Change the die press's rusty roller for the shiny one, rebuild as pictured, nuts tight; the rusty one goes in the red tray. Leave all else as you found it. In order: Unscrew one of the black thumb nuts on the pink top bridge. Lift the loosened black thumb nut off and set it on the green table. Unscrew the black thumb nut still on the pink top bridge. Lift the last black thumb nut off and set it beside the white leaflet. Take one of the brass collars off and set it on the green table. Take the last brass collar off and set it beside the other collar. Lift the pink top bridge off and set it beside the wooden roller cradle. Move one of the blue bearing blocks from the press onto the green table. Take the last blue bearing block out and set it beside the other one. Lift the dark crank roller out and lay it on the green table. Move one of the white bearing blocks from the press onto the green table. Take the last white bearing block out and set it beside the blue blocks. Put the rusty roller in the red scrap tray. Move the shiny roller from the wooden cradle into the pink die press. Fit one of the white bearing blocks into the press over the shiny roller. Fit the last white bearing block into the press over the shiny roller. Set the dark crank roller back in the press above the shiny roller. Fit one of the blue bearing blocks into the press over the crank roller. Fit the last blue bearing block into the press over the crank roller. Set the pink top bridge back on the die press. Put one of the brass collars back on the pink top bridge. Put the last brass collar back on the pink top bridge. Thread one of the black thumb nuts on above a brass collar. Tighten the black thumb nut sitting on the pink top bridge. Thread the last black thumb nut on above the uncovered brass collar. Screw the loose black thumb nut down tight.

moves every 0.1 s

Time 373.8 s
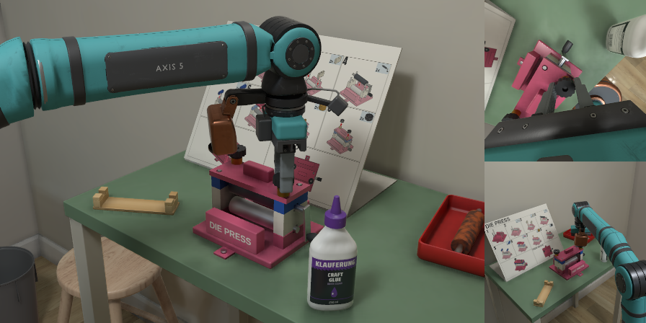C524 R516614477500600500508500400034

R499499499501570500500
R499499499501575500500
R499499499500576500500
R499499499500575500500
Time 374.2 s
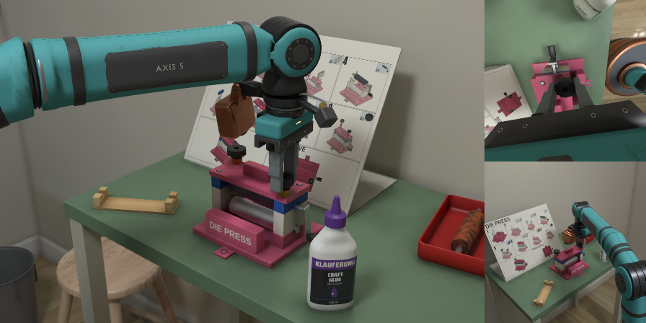C524 R516614477500600500436500423034

R498499499500576500500
R498499499500576499500
R498499499500576499500
R498499499500576499500
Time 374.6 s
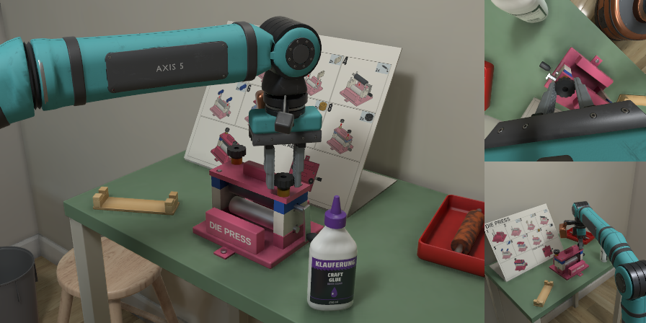C524 R516614477500600500400500496034

R498499499500576500500
R498499499500576500500
R498499499500576499500
R498499499500576500500
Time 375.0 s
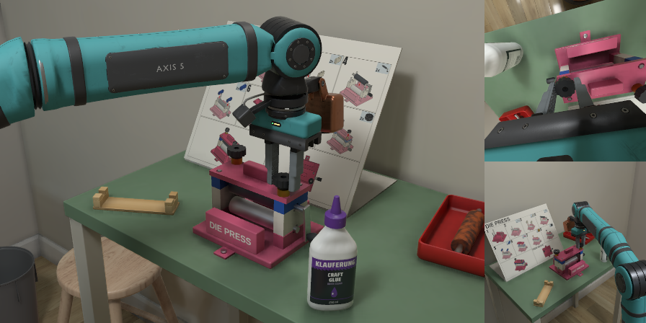C524 R516615477500600500430500571034

R498499499500576500500
R498499499500576500500
R498499499500576500500
R498499499499576500500
